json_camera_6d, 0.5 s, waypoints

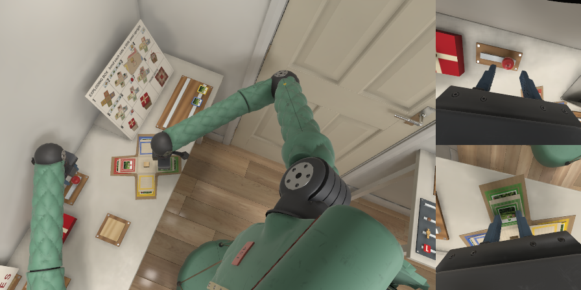R -225 76 1303, -12 38 92, 7 93 -37, 32. L -563 117 1173, -12 38 92, 35 -85 40, 52. Base. Camera 2076, 12 -38 -92
{"right": {"position": [-0.225, 0.076, 1.303], "rotation": [0.990, -0.023, 0.142, 0.075, 0.926, -0.371], "gripper": 0.032}, "left": {"position": [-0.563, 0.117, 1.173], "rotation": [-0.928, -0.372, 0.031, 0.352, -0.846, 0.401], "gripper": 0.052}, "base": [0.000, 0.000, 0.000]}

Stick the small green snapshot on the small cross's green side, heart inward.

{"right": {"position": [-0.226, 0.080, 1.314], "rotation": [0.991, -0.017, 0.134, 0.067, 0.924, -0.376], "gripper": 0.024}, "left": {"position": [-0.563, 0.117, 1.173], "rotation": [-0.928, -0.372, 0.031, 0.352, -0.846, 0.401], "gripper": 0.052}, "base": [0.000, 0.000, 0.000]}
